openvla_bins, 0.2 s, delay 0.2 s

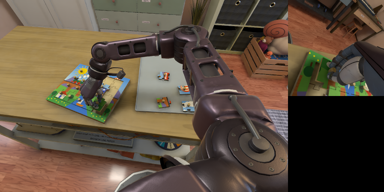R -184 24 555, -2 55 84, -64 64 -43, 5, tips 13 30 105, 19 50 105, 6 46 105, -8 34 51, -18 34 46. Base. Head -34 55. Camera 530, 0 -57 -82

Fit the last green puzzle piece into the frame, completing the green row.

128 132 134 126 127 127 0 128 128 128 128 128 128 128 128 128 128 128 128 128 128 128 128 128 128 128 128
